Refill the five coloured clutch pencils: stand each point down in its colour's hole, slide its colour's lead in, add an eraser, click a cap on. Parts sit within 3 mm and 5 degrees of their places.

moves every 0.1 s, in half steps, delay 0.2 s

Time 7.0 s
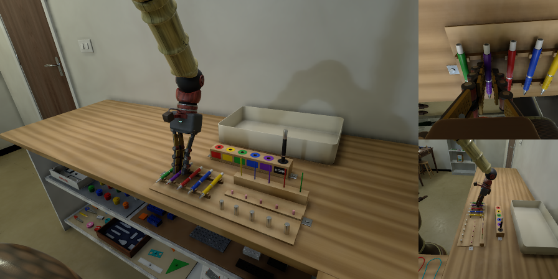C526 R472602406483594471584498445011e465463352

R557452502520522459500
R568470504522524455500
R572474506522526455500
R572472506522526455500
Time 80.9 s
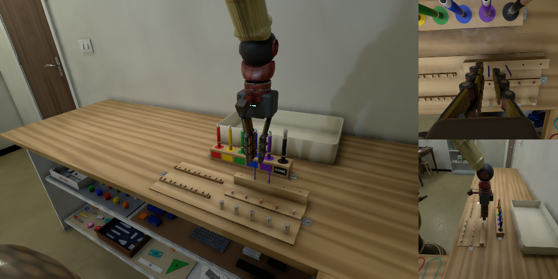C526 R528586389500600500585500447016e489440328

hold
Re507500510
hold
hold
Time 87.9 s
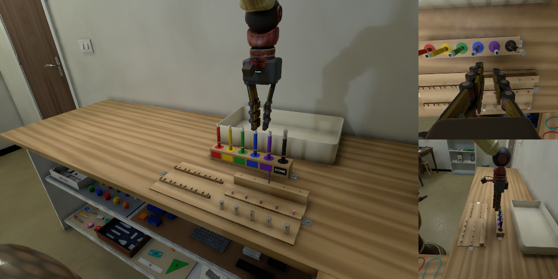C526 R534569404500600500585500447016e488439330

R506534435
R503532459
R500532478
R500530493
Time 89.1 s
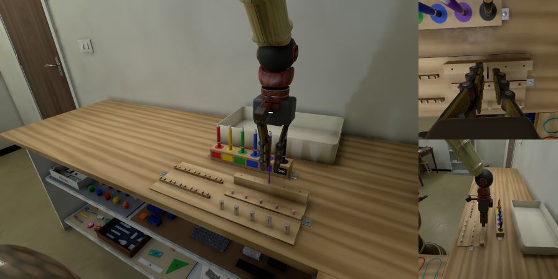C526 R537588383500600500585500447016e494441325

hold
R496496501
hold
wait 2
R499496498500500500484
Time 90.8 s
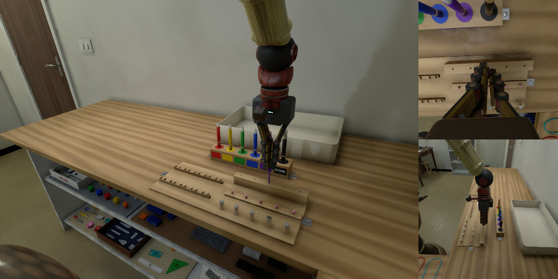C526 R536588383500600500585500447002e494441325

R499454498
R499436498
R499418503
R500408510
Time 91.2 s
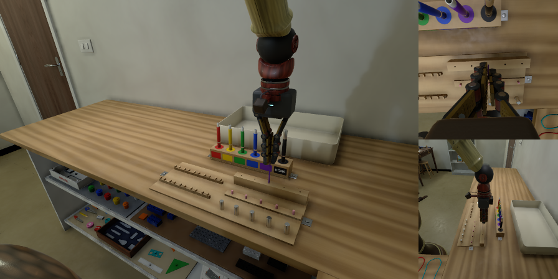C526 R536582383500600500585500447002e493438324

R504402527
R508404550
R513414571
R515426582
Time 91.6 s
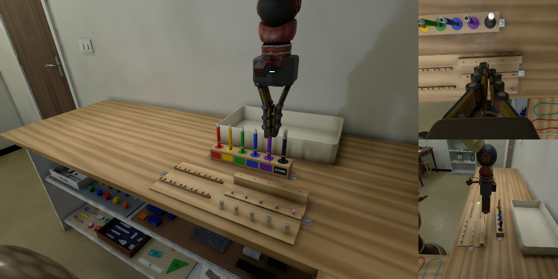C526 R537563387500600500585500447002e489429319

R515442582
R514460573
R511476558
R507488541
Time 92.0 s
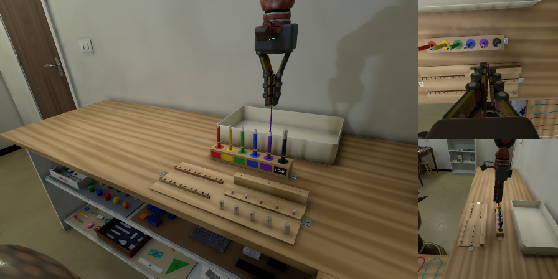C526 R541549404500600499585500447002e488432324

R504494524
hold
R500496500
hold
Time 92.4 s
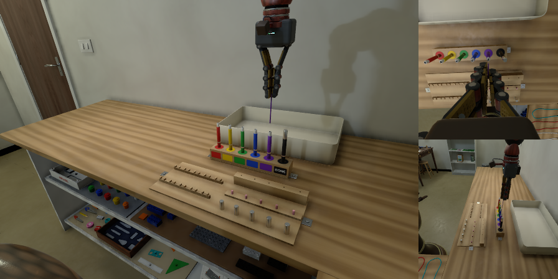C526 R542547412500600499585500447002e490437329

hold
hold
R500512500
R500526500
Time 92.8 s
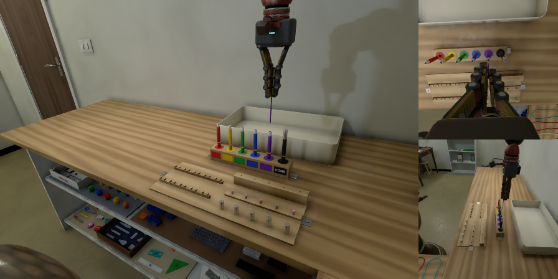C526 R543547413500600500585500447002e490438330

R499534498
R499526498
R498524497
R498526497
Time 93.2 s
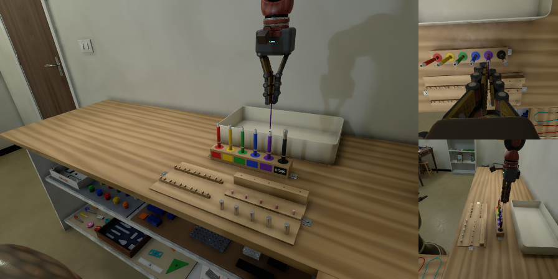C526 R543553413500600500585500447002e491440331

R498534497
R498540497
R498546497
R496546498
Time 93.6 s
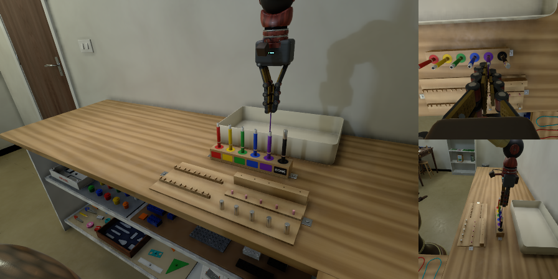C526 R543560413500600500585500447002e491443332

R496544498
R498536497
R498524497
R498516497
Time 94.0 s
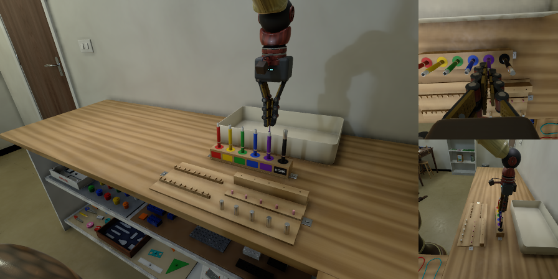C526 R542570413500600500585500447002e493448335

hold
hold
R499496498
hold
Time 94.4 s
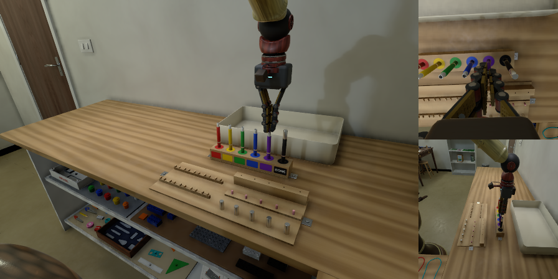C526 R542574412500600500585500447002e493450335

R499496498500500500510
hold
hold
hold
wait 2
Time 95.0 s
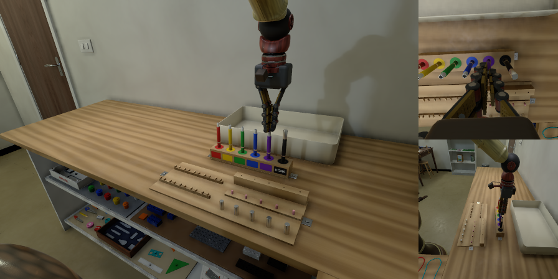C526 R542574412500600500585500447002e493450335

hold
hold
R498494497
R497484495
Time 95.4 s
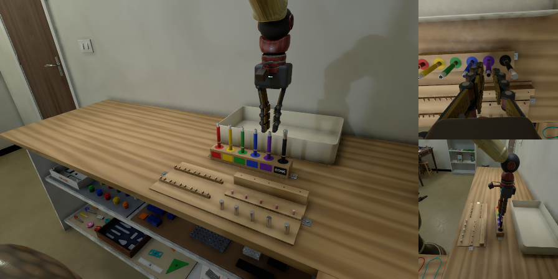C526 R542574412500600500585500447016e493450335

R495472489
R496468473
R500474454
R506492428
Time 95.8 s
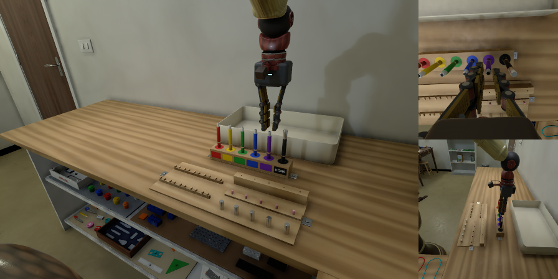C526 R542571412500600500585500447016e493448334

R509514408
R510536398
R507550398
R505560399
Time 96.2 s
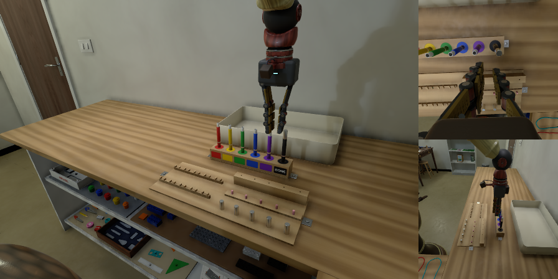C526 R543570398500600500585500447016e493440327

R505562402
R505562406
R503560410
R502556426
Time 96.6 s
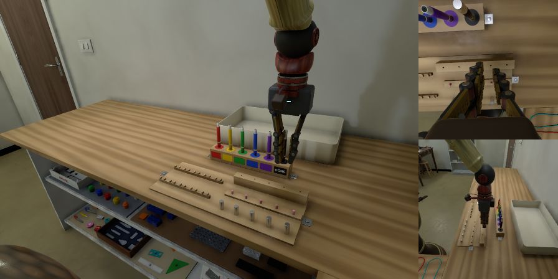C526 R545582377500600500585501447016e497438320

R500550444
R500540466
R499530484
R499512496
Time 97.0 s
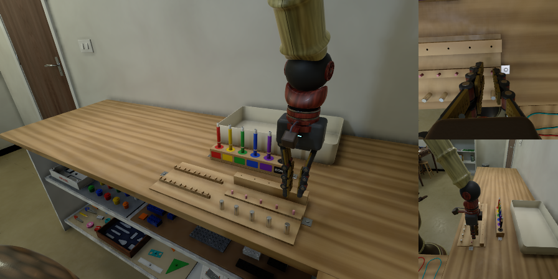C526 R546595361499600500585501447016e502441316

R498502497
hold
hold
R499506498
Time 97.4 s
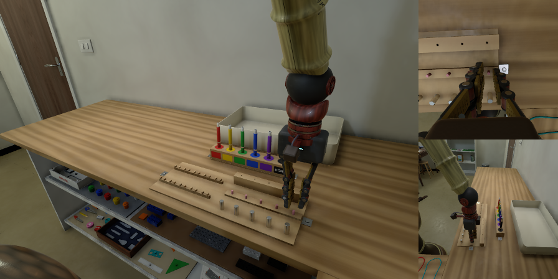C526 R546600359500600500585500447016e504444316

R499518498
R499526498
R497520499
R497510499
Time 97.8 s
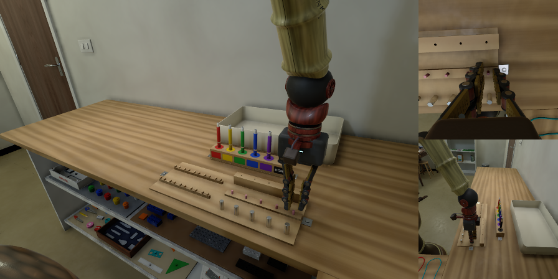C526 R546602359500600500585500447016e504445317

hold
hold
hold
R499496498500500500484
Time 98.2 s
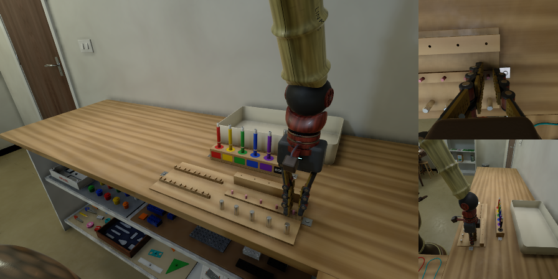C526 R546605359500600500585500447016e505448318

hold
hold
hold
hold
hold
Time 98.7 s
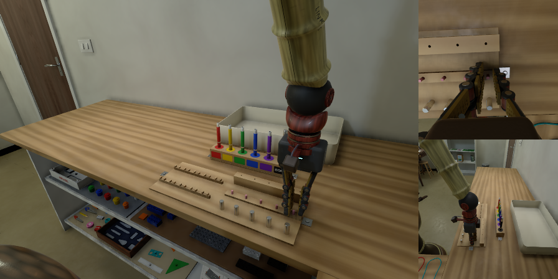C526 R546605359500600500585500447016e505448318

hold
R496498498
R496494498
R497480499
